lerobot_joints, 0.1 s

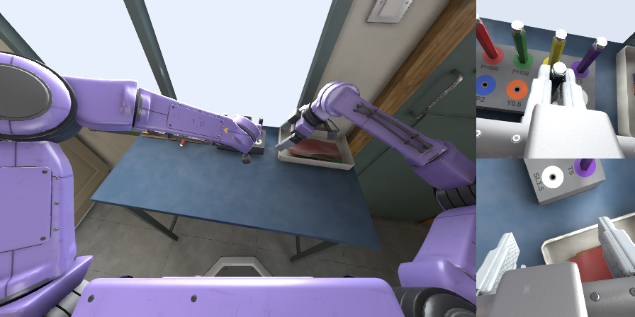R joints 89 57 102 104 -55 -86 -1, 545 -163 109, 23 44 -87, 94 -32 9, 93. L joints 132 7 52 104 -103 -58 120, 585 -36 117, 80 -13 -59, -17 -99 0, 14. Torso joints 608. Base. Head 0 52. Camera 125 0 517, 62 0 -79, 0 -100 0
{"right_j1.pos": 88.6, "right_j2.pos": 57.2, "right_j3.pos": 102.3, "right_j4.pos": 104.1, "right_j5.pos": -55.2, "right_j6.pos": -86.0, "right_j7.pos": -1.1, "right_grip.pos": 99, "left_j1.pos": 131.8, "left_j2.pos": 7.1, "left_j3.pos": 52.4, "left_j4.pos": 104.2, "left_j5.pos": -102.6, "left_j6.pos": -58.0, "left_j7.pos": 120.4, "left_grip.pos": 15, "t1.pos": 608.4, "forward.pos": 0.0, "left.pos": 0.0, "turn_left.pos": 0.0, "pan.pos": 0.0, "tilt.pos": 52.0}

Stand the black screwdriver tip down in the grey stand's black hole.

{"right_j1.pos": 88.6, "right_j2.pos": 57.2, "right_j3.pos": 102.3, "right_j4.pos": 104.1, "right_j5.pos": -55.2, "right_j6.pos": -86.0, "right_j7.pos": -1.1, "right_grip.pos": 99, "left_j1.pos": 130.8, "left_j2.pos": 6.5, "left_j3.pos": 51.7, "left_j4.pos": 104.2, "left_j5.pos": -104.2, "left_j6.pos": -57.9, "left_j7.pos": 121.9, "left_grip.pos": 0, "t1.pos": 608.4, "forward.pos": 0.0, "left.pos": 0.0, "turn_left.pos": 0.0, "pan.pos": -0.2, "tilt.pos": 52.1}
